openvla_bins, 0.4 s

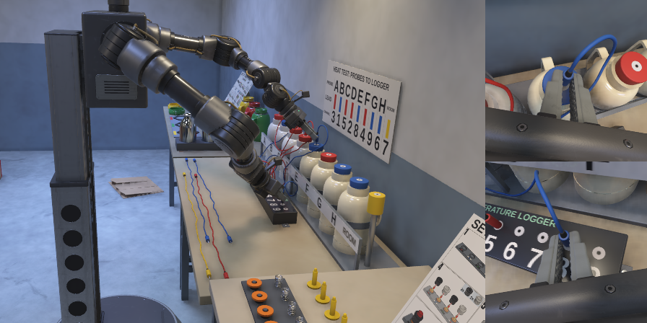R 134 125 1664, 56 50 67, 63 28 -73, 10. L 264 -94 1746, 70 71 2, -25 28 -93, 10. Base. Camera 1460, 5 -95 -31

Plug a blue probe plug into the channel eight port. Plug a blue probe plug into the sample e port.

128 128 128 128 128 128 1 128 129 128 127 128 129 0 128 128 128
